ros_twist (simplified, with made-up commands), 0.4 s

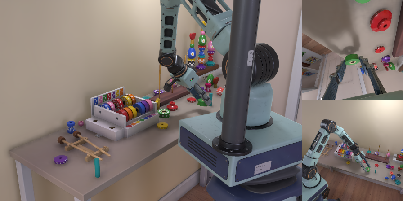R 508 -218 64, 4 -66 -75, 100 8 -2, 52. Base. Camera -613 630 591, 82 -44 -36, -47 -88 1

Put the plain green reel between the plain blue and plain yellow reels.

twist: {linear: {x: 0.006, y: 0.125, z: 0.091}, angular: {x: 0.63, y: 0.25, z: 0.05}}
gripper: {position: 0.046}
cmd_vel: {linear: {x: 0.000, y: 0.000}, angular: {z: 0.000}}
